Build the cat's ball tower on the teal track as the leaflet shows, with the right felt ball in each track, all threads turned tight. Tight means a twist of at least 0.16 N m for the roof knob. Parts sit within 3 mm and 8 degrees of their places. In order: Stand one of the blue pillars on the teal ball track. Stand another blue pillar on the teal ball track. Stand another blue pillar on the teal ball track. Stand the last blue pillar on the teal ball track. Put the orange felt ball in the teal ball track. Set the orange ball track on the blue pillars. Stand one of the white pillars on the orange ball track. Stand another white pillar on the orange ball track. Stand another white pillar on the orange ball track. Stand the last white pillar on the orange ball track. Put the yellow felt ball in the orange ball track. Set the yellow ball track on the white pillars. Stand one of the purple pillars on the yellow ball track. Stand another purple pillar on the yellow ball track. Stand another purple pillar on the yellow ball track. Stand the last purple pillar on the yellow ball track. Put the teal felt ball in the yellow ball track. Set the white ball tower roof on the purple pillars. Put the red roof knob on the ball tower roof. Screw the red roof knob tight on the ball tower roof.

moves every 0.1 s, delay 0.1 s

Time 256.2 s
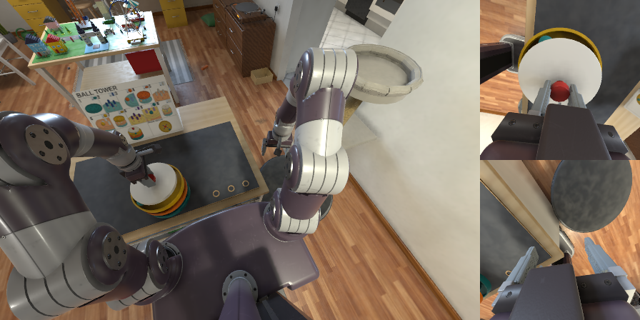C560 R539665353500600500600500493094e537548319 L414652316501600500461500592036e432543274

hold
hold
L500500499499524500500
L500500499500549500500
L500501499500560500500
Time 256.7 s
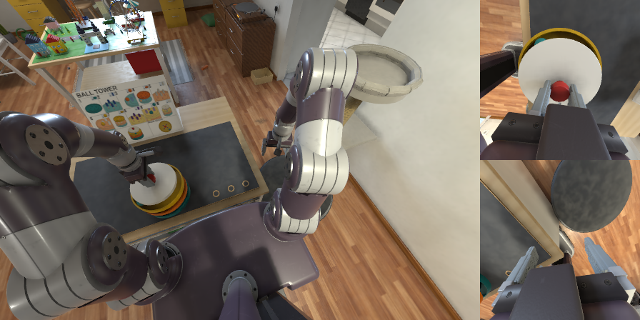C560 R539665353500600500600500493094e537548319 L414652316500600500473500596036e432543274

L500500498500560500500
L500500499500560500500
L500500499500560501500
L500500499501560501500
L500500499501560500500
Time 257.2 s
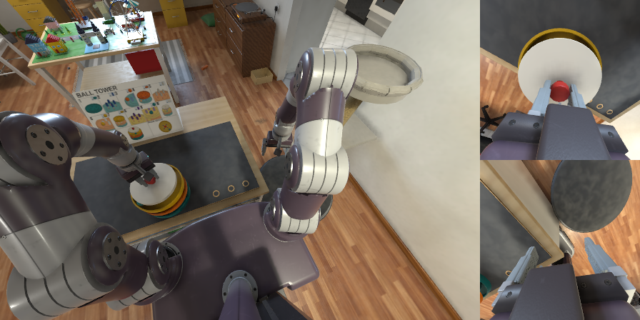C560 R539665353500600500600500493094e537548319 L414652316500600500581500559036e432543274

L499500499500560500500
L499500499500560500500
L500500499501560500500
L500500499501559500500
L500500499501560500500
